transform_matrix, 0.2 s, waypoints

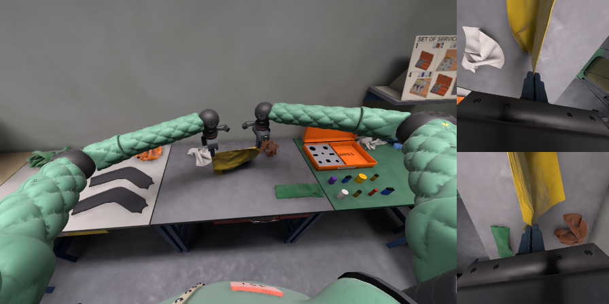R 756 -227 1017, 0 0 -100, 99 17 0, 2. L 712 24 1018, -1 0 -100, -99 -16 1, 2. Base. Head -5 44. Camera 148 -10 1581, 71 -6 -70, -9 -100 0
right matrix: -0.172 0.985 0.003 0.756 0.985 0.172 0.000 -0.227 -0.001 0.003 -1.000 1.017; gripper: 0.002
left matrix: 0.165 -0.986 -0.005 0.712 -0.986 -0.165 0.000 0.024 -0.001 0.005 -1.000 1.018; gripper: 0.002
base: 0.000 0.000 0.000
head: -0.088 0.767

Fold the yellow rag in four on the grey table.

right matrix: -0.115 0.993 0.002 0.754 0.993 0.115 0.003 -0.216 0.003 0.002 -1.000 1.045; gripper: 0.000
left matrix: 0.114 -0.993 -0.006 0.724 -0.993 -0.114 0.002 0.040 -0.002 0.006 -1.000 1.046; gripper: 0.000
